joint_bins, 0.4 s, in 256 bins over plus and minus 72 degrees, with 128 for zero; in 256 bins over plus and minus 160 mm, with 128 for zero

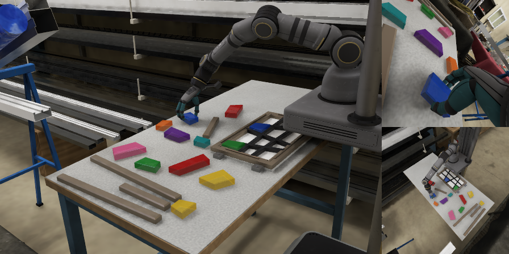R joints -25 65 -28 72 -99 -53 71, 579 168 21, 0 0 -100, 37 93 0, 43, tips 13 11 104, 18 66 105, 3 67 105. Torso joints 580. Base. Camera -335 1242 575, 59 -70 -39, -77 -63 -4

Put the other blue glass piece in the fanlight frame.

124 117 125 135 122 123 130 88 128 128 128 128 128 128 128 128 128 128 128 128 128
